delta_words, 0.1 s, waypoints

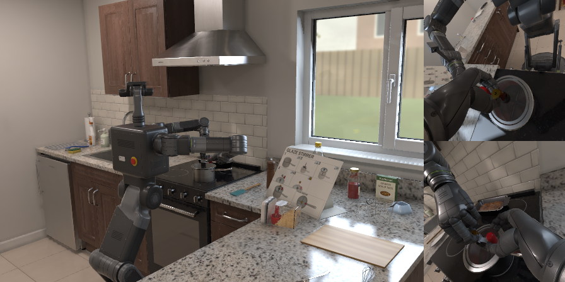R -17 593 2422, -71 47 53, 60 0 80, 35, tips 15 22 124, 24 72 126, 7 72 125, -10 40 66, -21 39 60. L -71 580 2457, 1 100 -1, -5 1 100, 18, tips 15 -31 124, 24 -64 125, 7 -63 125, -10 -42 57, -22 -42 51. Base. Camera 744, 0 19 98, 100 3 0

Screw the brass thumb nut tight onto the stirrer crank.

R left 1 open 1t500501501i500500500m500500501r500500500l500500499 L left 1 cw 8 close 15t501487497i499506498m500506497r501501501l501501501 B500500500
